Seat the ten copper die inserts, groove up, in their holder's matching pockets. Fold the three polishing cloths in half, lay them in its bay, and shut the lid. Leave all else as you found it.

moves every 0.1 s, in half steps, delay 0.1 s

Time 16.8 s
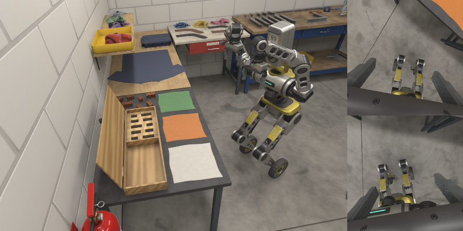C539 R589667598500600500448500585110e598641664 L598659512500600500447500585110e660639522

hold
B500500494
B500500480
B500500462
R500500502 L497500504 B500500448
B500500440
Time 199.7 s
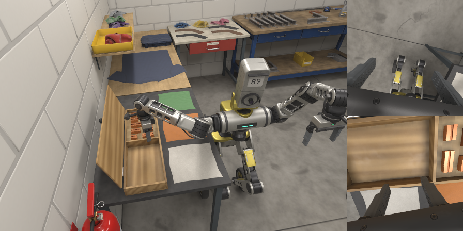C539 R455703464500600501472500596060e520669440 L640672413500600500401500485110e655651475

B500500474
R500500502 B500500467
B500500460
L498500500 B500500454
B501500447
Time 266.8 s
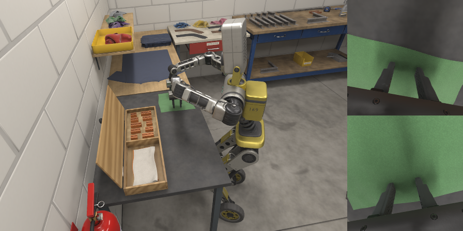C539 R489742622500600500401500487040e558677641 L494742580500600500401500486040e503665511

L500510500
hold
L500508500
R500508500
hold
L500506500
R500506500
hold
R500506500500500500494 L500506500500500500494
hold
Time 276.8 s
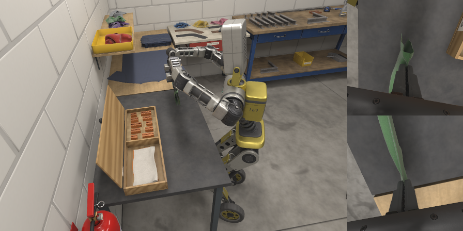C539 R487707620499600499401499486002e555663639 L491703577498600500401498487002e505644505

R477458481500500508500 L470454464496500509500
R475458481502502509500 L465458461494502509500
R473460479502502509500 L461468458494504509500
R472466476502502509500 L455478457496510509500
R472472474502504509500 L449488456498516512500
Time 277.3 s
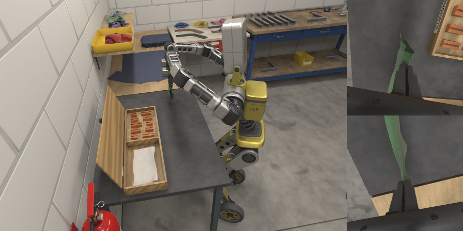C539 R482696613494600498401493486002e551660636 L484692570490600500401490488002e504639499

R473482471504512509500 L445496455500520512500
R472488466506522511500 L441502454500522512500
R473494460506526513500 L441504454498522512500
R473500458504528513500 L441502456498522512500
R474502456504528513500 L443502459500522512500
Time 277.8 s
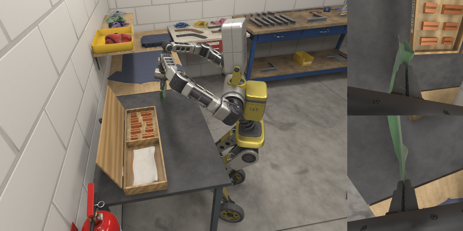C539 R474691602483599502401483500002e545657630 L468690559480598505403479509002e499639486

R472502454504526513500 L443504459502522511500
R472500452504526513500e475486471 L443504459502520511500
R473500450504526513500 L442502461502522513500
R473502450504526513500 L444500463502522513500
R473502450504526513500 L446500463502522511500
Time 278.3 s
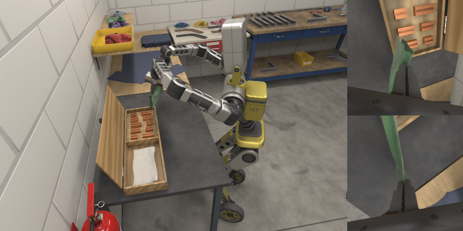C539 R466691589473596510407472523002e538654622 L453690549472595512409469527002e496641474

R475500450504526513500 L445500465502522511500
R475500450504526513500 L445500465502522513500e496508467
R475500450502524513500 L445500465502522513500
R476498453502522513500 L449498466502520511500
R480498464502518511500 L458500472502516509500
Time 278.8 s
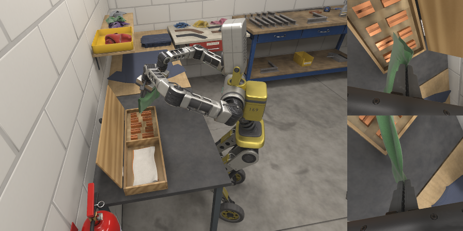C539 R460691577467592519417462541002e531653613 L440690540466592520419461543002e494644467

R486500475501514506500 L469500480501512506500
R494500489 L483500491
L494500497500502502500
hold
R500500500502500500500
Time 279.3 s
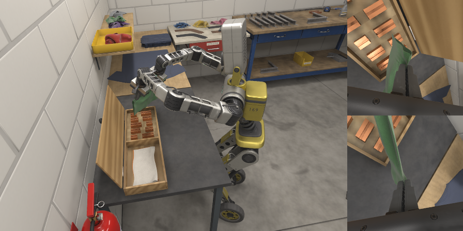C539 R457690571464590523424457549002e528652607 L433690536464590524425457550002e493646463

hold
hold
hold
hold
hold
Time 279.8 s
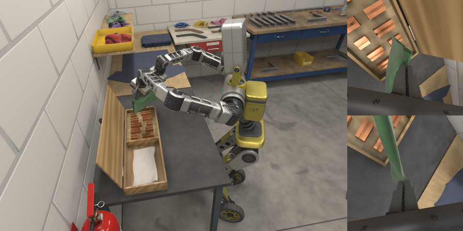C539 R457690571464590524424457549002e528652607 L433690536464590524425456550002e493646463

hold
hold
B500500506
B500500516
B500500528
R500500498 L501500496 B500500540
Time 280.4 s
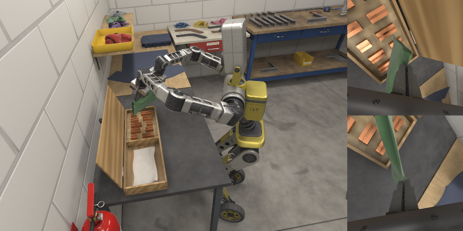C539 R455690567463590523423457547002e526652606 L433690531463590523424456548002e495646461

R500500498 B500500551
L499498496 B500500560
R500500498 B500500567
L500500498 B500500572
B500500576
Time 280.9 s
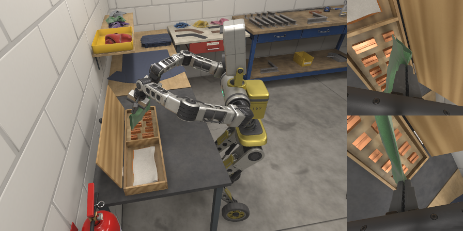C539 R447690533459590513414457527002e506652587 L434690492458590513414456528002e512646438

R500500500 L500500498 B500500577
B500500576
B500500573
B500500569
B500500562
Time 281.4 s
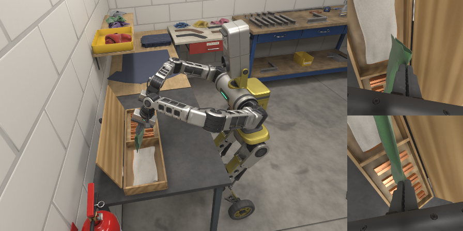C539 R448691496457590503410457504002e493652566 L446690453456590502410456505002e532646423

B500500553
L500500502 B500500543
B500500532
R499500504e501492504 L498500502 B500500520
L498500502 B500500509
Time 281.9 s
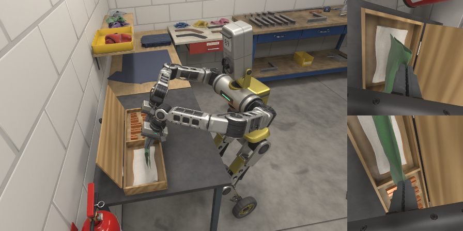C539 R454691473457590495411457489002e485652547 L459690430457590495411456490002e551646414

R499500504 L497500504
hold
hold
hold
L500500500
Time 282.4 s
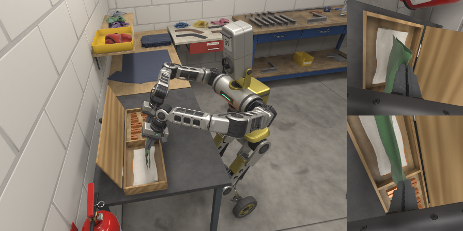C539 R454691472457590495411457488002e485651546 L459690430457590494411456489002e552646414

hold
hold
R498500500 L498500500
R491502496499500504500 L493502497499500504500
R481506492499500506500 L483506493499498506500
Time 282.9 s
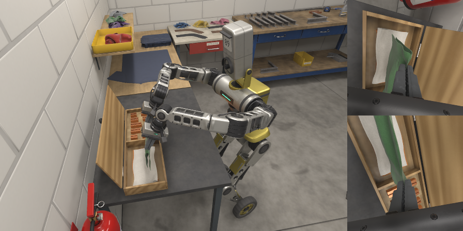C539 R453691472456590495411456488002e485651546 L458690430456589494411455489002e552646414

R468510488498498510500 L470510488498498510500
R458512486497498514500 L458514486497498514500
R454514485497498516500 L456516486499498516500
R456516486497498516500 L458518486499498516500
R457520490498500512500 L461522489498498512500
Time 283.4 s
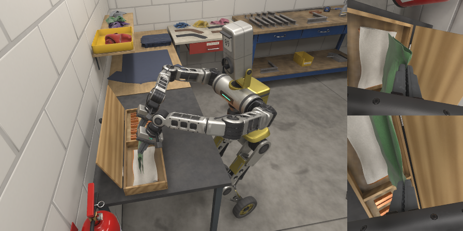C539 R444694469447585493416447488002e485654544 L449694427447584493416446488002e549650415

R461526493498500510500 L463526491498498510500
R463530493499500508500 L465530491499500508500
R467530494499500508500 L467530492499500508500
R472524495499500508500 L472524495499500506500
R480518498 L482518499499500504500
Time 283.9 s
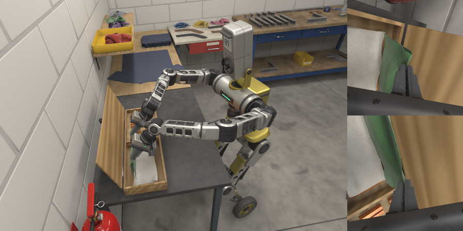C539 R434701467440580491421440489002e484659541 L440701424440580491421440488002e544656418

L492508499
R498502500 L498502500500500502500
hold
hold
hold
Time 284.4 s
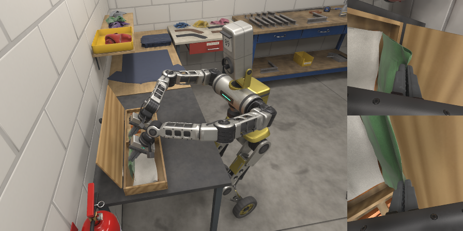C539 R432703466439579491422439489002e484660541 L438703424439579491422438489002e543658419

hold
hold
hold
hold
hold
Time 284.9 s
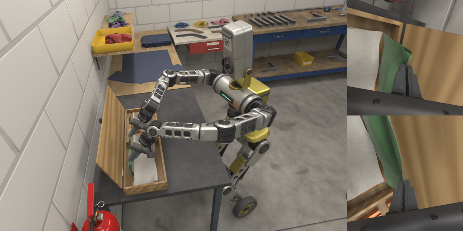C539 R432703466440579491422439489002e484660541 L438703424439579491422438489002e543658419

hold
hold
hold
hold
hold
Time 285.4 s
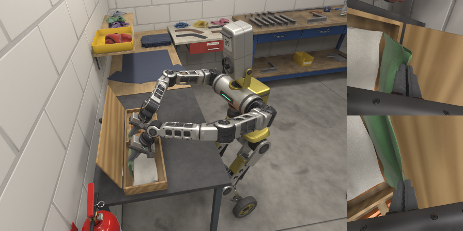C539 R432703466440579491422439489002e484660541 L438703424439579491422438489002e543658419

hold
hold
hold
hold
hold
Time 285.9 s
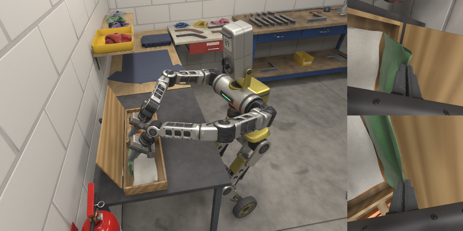C539 R432703466440579491422439489002e484660541 L438703424439579491422438489002e543658419

hold
R496506501 L496504499
R492510500 L492510499
R486518499 L486518499
R482522497 L482522497
R482524499e501506492 L482524497
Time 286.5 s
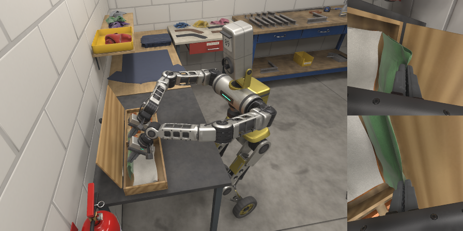C539 R430705466440579491422439489002e484662540 L436705424439579491422438489002e542660420

R486522499 L484522499
R498520500 L496522499
R510522502500500498500 L510520502500500498500
R518520503 L520520502501500496500
R522520504501500496500 L522520502501500496500
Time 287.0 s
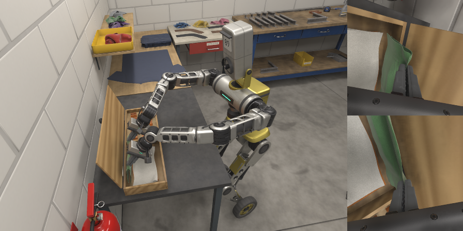C539 R429712466440580491421440489002e484664539 L435711424440579492421439489002e540663422

R524520502501500496500 L524520502501500496500
R524520504501500496500 L524520504501500496500
R524520504501500496500 L524520502501500496500
R524522504 L522522504501500496500
R524522502503500496500 L522522502
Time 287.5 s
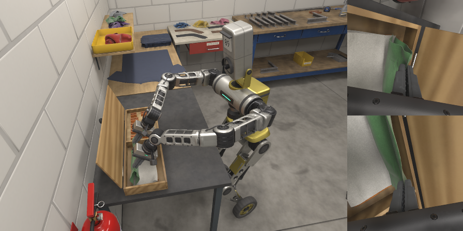C539 R436718467443582491419442489002e483666542 L442718425443582492419442488002e544663416

R522522504 L522522504501500496500
R522520502501500496500 L524520502
R522522504 L524522504501500496500
R524522504501500496500 L522520502
R524522504 L522520502501500496500
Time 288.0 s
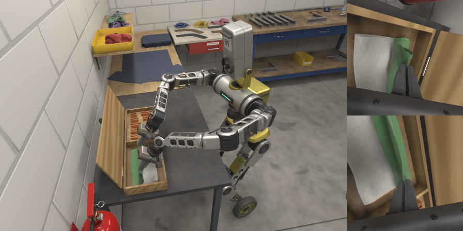C539 R442723468445583492417445488002e482669543 L448723426445583493418445488002e547664413

R522520504501500496500 L524522504e505494493
R522520504 L524522504501498496500
R522520504500500498500 L522520504
R524522504500500498500 L522522502501500496500
R524522504501500496500 L524522502
